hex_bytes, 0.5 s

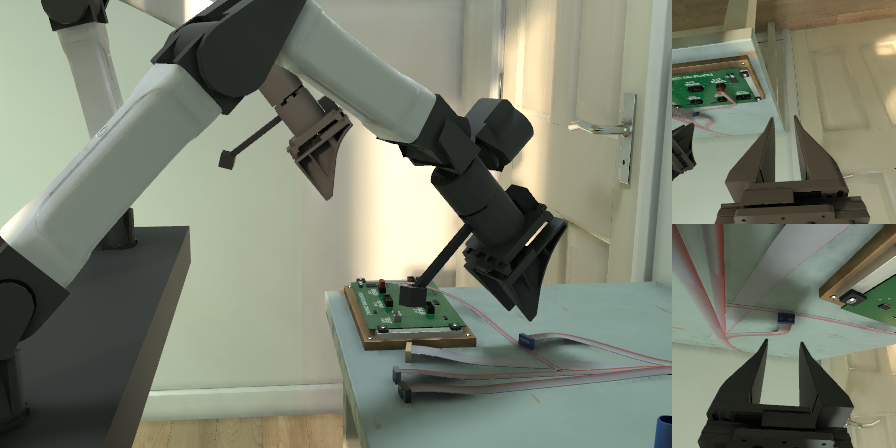R 214 293 904, 61 74 29, -42 -1 91, 37. L -17 205 1192, 61 79 3, -7 1 100, 23. Camera 348, 0 21 98, 100 0 0

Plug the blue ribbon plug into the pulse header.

80380B8B57FC7EA7DF804800800800800800800B2C
